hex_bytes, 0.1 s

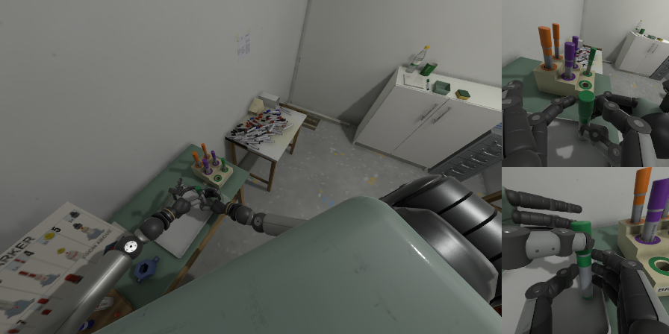R -225 734 342, -86 24 46, 49 10 86, 15, tips 0 -17 144, 23 15 146, 0 15 146, -23 15 146. L -240 680 349, 43 36 83, 90 -10 -43, 30, tips 0 25 144, 23 -93 137, 0 -23 146, -23 -96 135. Base. Camera 805, 0 82 57, 100 0 0

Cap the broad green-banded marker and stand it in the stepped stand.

800800800800800800FEA800800800800800800800800800800800800800800800800800800C3A800800800800800800800800800800800800800800800
